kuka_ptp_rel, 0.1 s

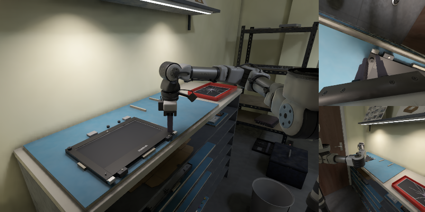R joints 67 92 -80 122 -83 97 -152, 642 -40 42, 0 0 -100, -47 88 0, 21. Torso joints 573. Base. Camera 345 513 376, 49 -79 -36, -85 -52 -2

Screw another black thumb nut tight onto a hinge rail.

GRIP(7.2)
